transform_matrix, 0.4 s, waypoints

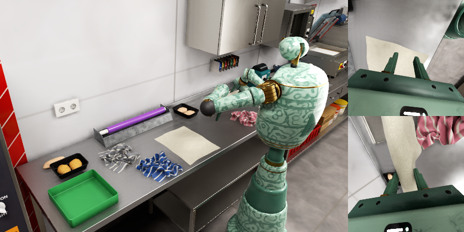R 456 -95 229, 48 0 -88, -88 1 -48, 40. L 373 214 178, 17 -1 -99, -99 0 -17, 41. Base. Camera -681 1564 1105, 64 -60 -48, -67 -74 3
right matrix: -0.008 -0.877 0.480 0.456 -1.000 0.008 -0.001 -0.095 -0.003 -0.480 -0.877 0.229; gripper: 0.040
left matrix: -0.002 -0.986 0.169 0.373 -1.000 0.001 -0.008 0.214 0.008 -0.169 -0.986 0.178; gripper: 0.041
base: 0.000 0.000 0.000

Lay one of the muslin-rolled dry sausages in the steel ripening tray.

right matrix: -0.009 -0.876 0.483 0.455 -1.000 0.011 0.002 -0.094 -0.007 -0.482 -0.876 0.229; gripper: 0.037
left matrix: -0.003 -0.986 0.165 0.373 -1.000 0.002 -0.004 0.214 0.004 -0.165 -0.986 0.178
base: 0.002 -0.005 -0.002
